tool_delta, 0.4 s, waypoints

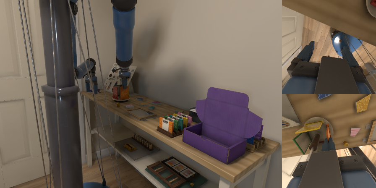R -124 289 1427, 0 100 0, 58 0 -82, 3. L -382 331 1427, 0 100 0, 74 0 -67, 94. Base. Camera 1253, 0 23 97, 100 -2 0

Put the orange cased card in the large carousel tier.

R500499506500500499498 L500500500 B500501500
